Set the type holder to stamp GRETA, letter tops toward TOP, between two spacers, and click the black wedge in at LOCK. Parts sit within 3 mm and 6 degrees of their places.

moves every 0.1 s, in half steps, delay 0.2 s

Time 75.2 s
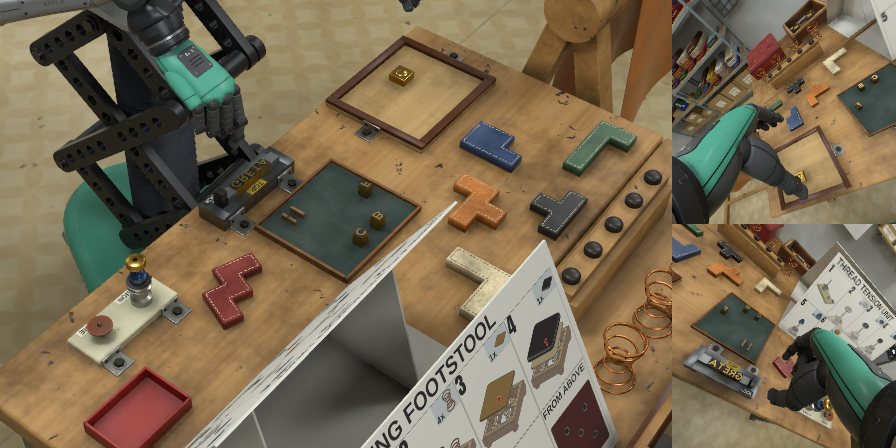C546 R463754535500600500580500440032t515514625i515579625m507543574r490540566l479539560e361726560 L518737594500600500418500557096t515512623i521394624m504394625r487393622l472396602e530710685

done
